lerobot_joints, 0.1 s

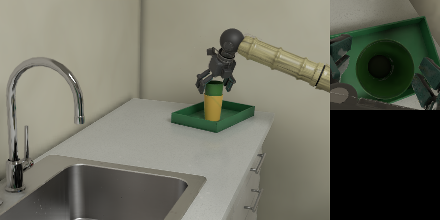R joints 139 98 60 88 -122 -86 -135, 561 -1002 129, 27 -45 -85, -86 -52 0, 105. Torso joints 616. Camera 504 1054 598, 11 -96 -26, -99 -12 3
{"j1.pos": 138.9, "j2.pos": 98.4, "j3.pos": 59.8, "j4.pos": 87.7, "j5.pos": -122.5, "j6.pos": -85.9, "j7.pos": -134.7, "grip.pos": 94, "t1.pos": 616.4}

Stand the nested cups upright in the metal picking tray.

{"j1.pos": 139.8, "j2.pos": 98.1, "j3.pos": 61.8, "j4.pos": 88.7, "j5.pos": -122.4, "j6.pos": -89.1, "j7.pos": -135.2, "grip.pos": 94, "t1.pos": 616.5}
